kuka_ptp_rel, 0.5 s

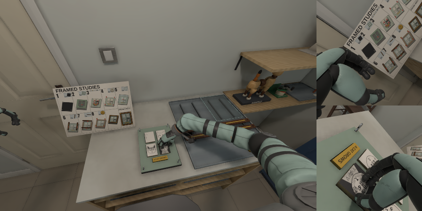R joints 38 45 -57 88 109 -61 -44, 403 -125 37, -1 7 -100, -1 100 7, 24, tips 13 20 103, 19 56 105, 5 56 103. L joints 34 104 -38 105 115 -52 15, 440 447 312, 0 0 -100, -97 25 0, 30, tips 12 -18 104, 17 -61 105, 4 -61 105. Torso joints 381. Base. Head -12 42. Camera 83 -16 667, 71 -15 -69, -20 -98 0

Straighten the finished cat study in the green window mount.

R: PTP_REL {A1 1.12, A2 7.75, A3 1.61, A4 10.12, A5 -0.24, A6 0.64, A7 9.48}
R: GRIP(22.7)
R: SET_thumb({thumb_x -1.0, thumb_y -6.9, thumb_z 2.1})
R: SET_index({index_x 1.0, index_y 2.7, index_z 1.0})
R: SET_middle({middle_x 1.0, middle_y 0.6, middle_z 1.3})
L: PTP_REL {A1 -0.02, A2 0.22, A3 0.02, A4 0.32, A5 -0.11, A6 0.13, A7 0.22}
L: GRIP(30.7)
